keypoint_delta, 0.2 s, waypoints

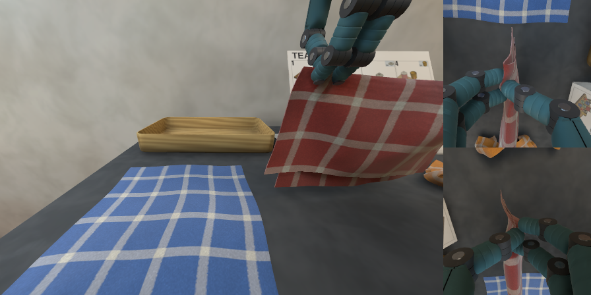R 304 -15 176, 1 100 0, 0 0 -100, 0, tips 0 -1 140, 12 9 143, -12 -5 144. L 113 -16 191, 0 100 1, -1 -1 100, 0, tips 0 -7 140, 12 -20 145, -12 -17 145. Base. Head 0 23. Camera 974, 0 39 92, 100 0 0

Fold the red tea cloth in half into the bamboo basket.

R500500500t500514490i500492497m500484490 L500500500t500484489i500514495m500519493 B500500500 E500500
